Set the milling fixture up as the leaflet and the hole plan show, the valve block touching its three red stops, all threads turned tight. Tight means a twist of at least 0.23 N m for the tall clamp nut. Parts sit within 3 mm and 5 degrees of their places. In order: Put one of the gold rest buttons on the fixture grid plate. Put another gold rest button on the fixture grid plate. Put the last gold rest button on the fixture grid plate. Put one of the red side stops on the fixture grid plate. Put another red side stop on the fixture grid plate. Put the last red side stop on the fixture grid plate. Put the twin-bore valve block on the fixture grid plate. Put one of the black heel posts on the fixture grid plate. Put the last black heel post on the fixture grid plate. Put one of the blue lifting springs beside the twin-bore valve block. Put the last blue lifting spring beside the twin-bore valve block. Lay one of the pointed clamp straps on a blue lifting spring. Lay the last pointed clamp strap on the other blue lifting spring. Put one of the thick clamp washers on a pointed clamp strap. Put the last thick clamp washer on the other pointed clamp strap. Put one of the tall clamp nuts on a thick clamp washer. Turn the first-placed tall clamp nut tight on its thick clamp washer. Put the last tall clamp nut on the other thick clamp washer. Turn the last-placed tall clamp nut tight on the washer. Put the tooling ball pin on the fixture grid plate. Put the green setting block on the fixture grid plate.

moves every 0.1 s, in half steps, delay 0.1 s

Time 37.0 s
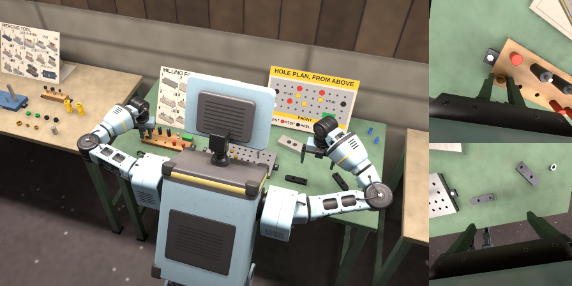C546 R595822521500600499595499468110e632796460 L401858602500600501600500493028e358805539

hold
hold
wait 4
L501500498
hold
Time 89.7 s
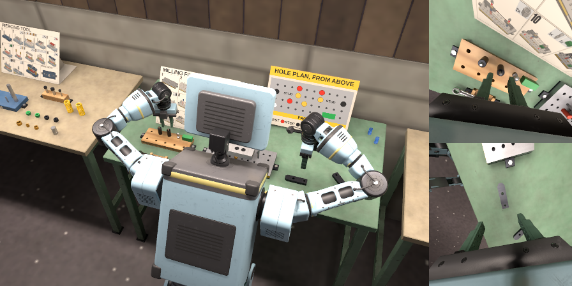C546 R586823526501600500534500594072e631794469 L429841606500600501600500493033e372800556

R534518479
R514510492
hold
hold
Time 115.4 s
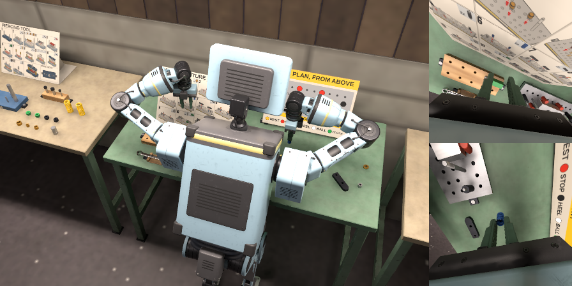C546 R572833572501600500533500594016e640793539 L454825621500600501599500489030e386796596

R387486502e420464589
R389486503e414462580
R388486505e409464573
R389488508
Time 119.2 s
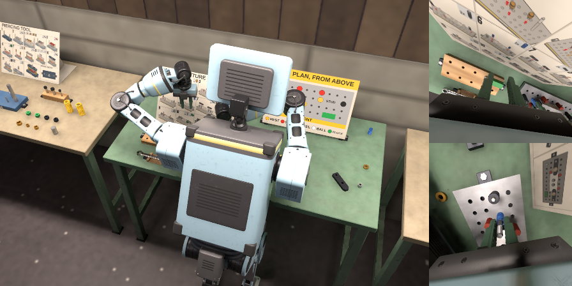C546 R499851579500600501533499594016e576789580 L454825621500600501599500489030e386796596

hold
hold
hold
R500484500
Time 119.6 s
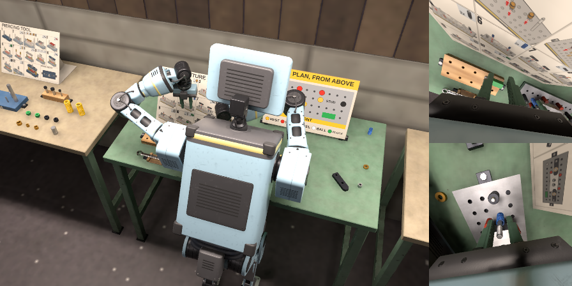C546 R499851579500600501533499594027e576789580 L454825621500600501599500489030e386796596

R500458500
R501438498
R500436496
R510446488500500500507e509466489
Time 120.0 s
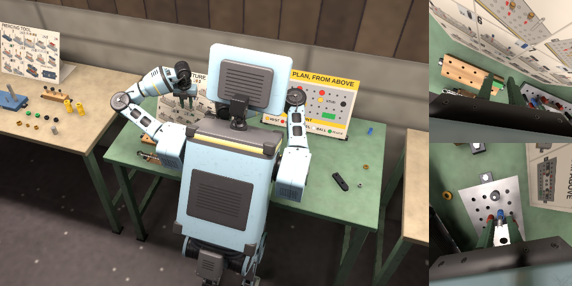C546 R499843579500600501533499594027e576785580 L454825621500600501599500489030e386796596

R528458475
R556468471
R584472482
R604472490
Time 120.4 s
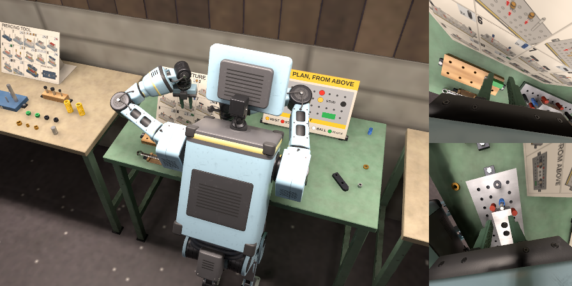C546 R505834575500600501533499594034e582780577 L454825621500600501599500489030e386796596

R608476490
R608478486498500499500e604502455
R608480483e602504446
R608480483e602504437
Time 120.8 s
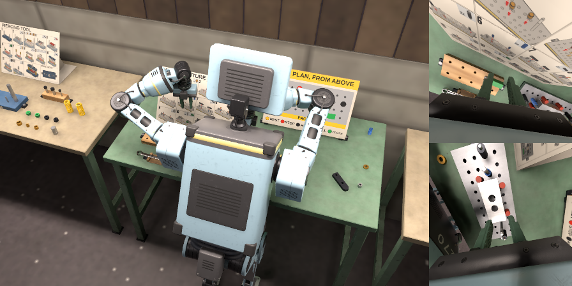C546 R527828573500600501533499594034e604780570 L454825621500600501599500489030e386796596

R608482486498500499500
R610482487
R611484490
R611486492
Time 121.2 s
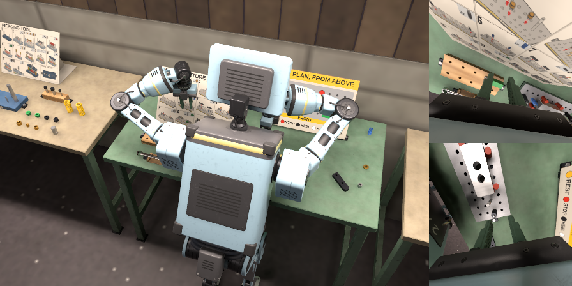C546 R551824569500600500534500594034e626783555 L454825621500600501599500489030e386796596

R610488494
R610488498e561518404
R609488503e549504401
R610488506e541508405
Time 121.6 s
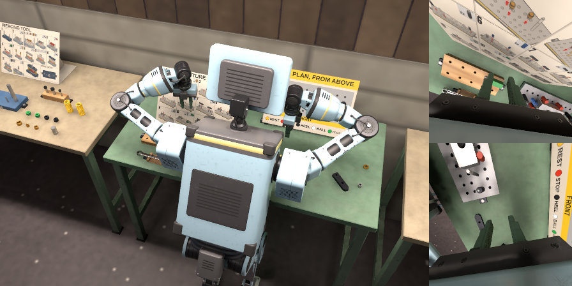C546 R574821568500600500534500594034e641788535 L454825621500600501599500489030e386796596

R611490508500500500500e530518419
R610492513e523524434
R611492518e514518447
R611494523
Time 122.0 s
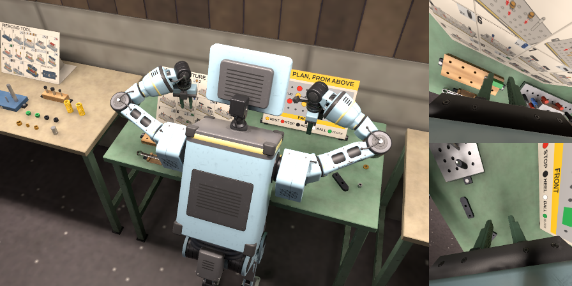C546 R598819570500600500534501594034e648791517 L454825621500600501599500489030e386796596

R610496525
R609496526
R608498531e501498487
R608500535e500492493
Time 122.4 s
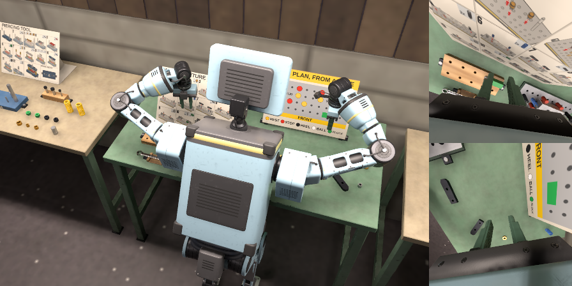C546 R622818574499600499534501594034e650795510 L454825621500600501599500489030e386796596

R609500538e497490508
R606502541
R604504545
R602508548
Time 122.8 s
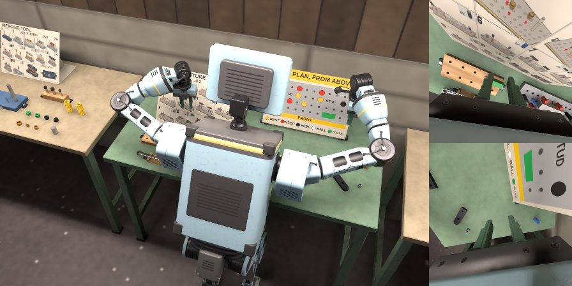C546 R644818582499600499534502594034e649793511 L454825621500600501599500489030e386796596

R601510550
R594514553
R586520555
R577522554
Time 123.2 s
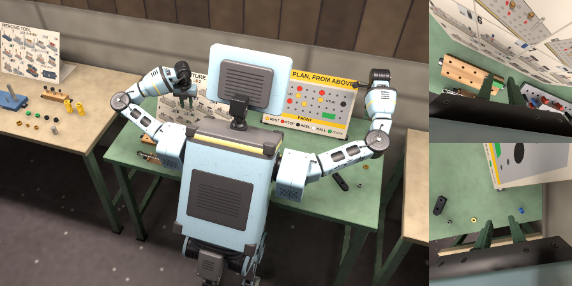C546 R666820591499600498534502594034e647792522 L454825621500600501599500489030e386796596

R563526547
R549528543500500496500
R534542533
R519560522
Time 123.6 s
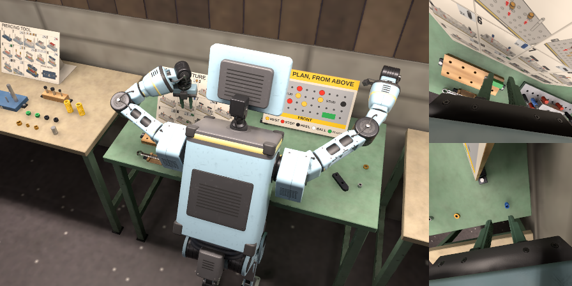C546 R679825601499600498534502594034e640791539 L454825621500600501599500489030e386796596

R510580511
R503592507e516542482
R501586503e515538481
R499568502e509530486
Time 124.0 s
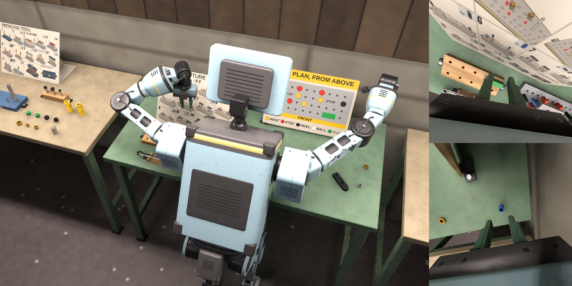C546 R682841603500600498533502594034e640798541 L454825621500600501599500489030e386796596

R499540502
R500516500
hold
hold
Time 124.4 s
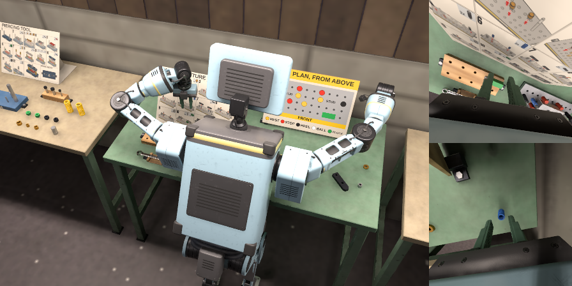C546 R682851604500600498533502594034e641802539 L454825621500600501599500489030e386796596

R501512503
R501526503
R501528503
R500520500
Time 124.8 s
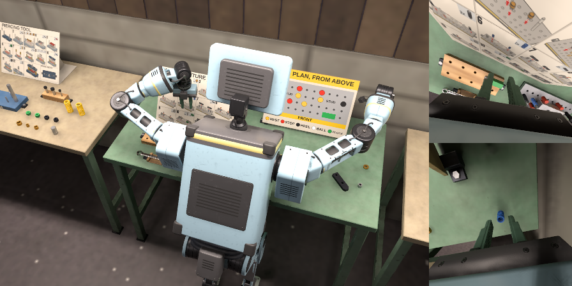C546 R682854604500600498533502594034e641803539 L454825621500600501599500489030e386796596

R500512500
R500510500
hold
hold
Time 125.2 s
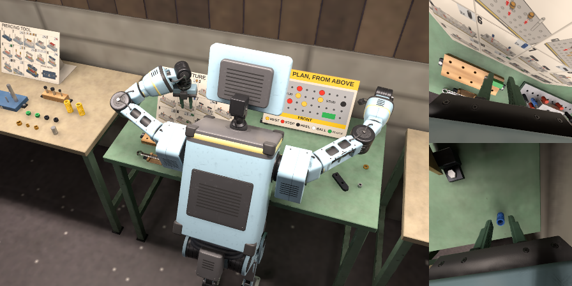C546 R682857604500600498533501594034e641805539 L454825621500600501599500489030e386796596

R500500500502500501466
hold
R500500500500500500500
hold
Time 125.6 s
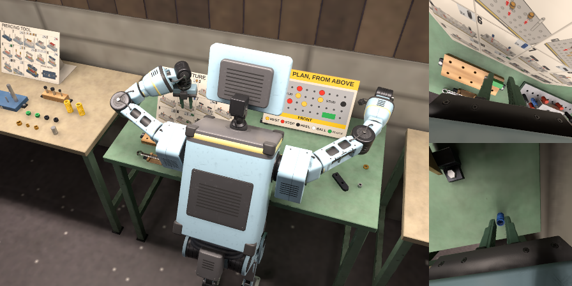C546 R682857604500600499533501594017e641805539 L454825621500600501599500489030e386796596

hold
hold
R495480490
R488462478
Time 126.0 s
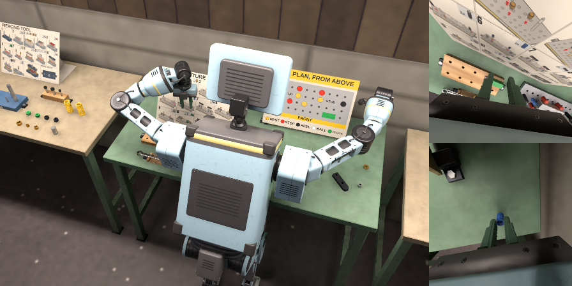C546 R682857604500600499533501594016e641805539 L454825621500600501599500489030e386796596

R479458458
R466466441
R449470430e534488398
R434472425
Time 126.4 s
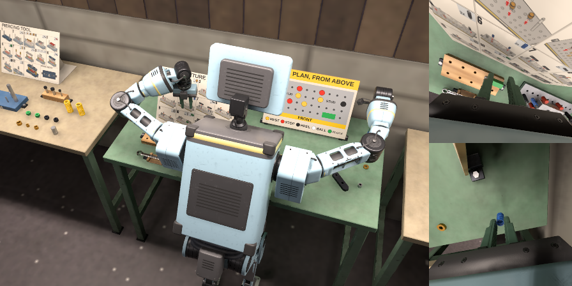C546 R676849594501600499533500594016e647803526 L454825621500600501599500489030e386796596

R420476428
R412474437
R404480446
R399480457
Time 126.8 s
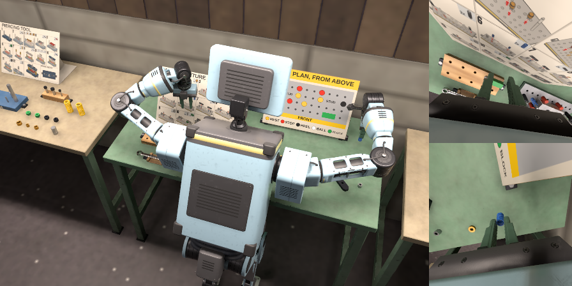C546 R659843580502600500534500594016e651802506 L454825621500600501599500489030e386797596

R397480465
R395480471
R395482476
R392480479e497486508
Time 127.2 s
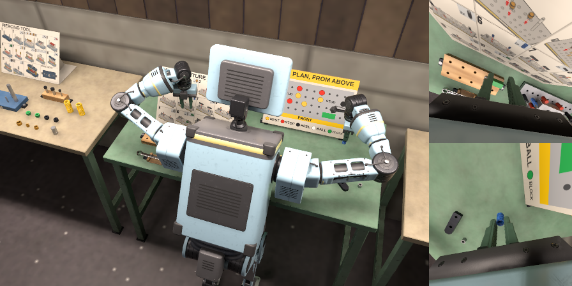C546 R638839573501600500534500594016e651802499 L454825621500600501599500489030e386797596

R392482484
R393482486
R390484487
R390482490
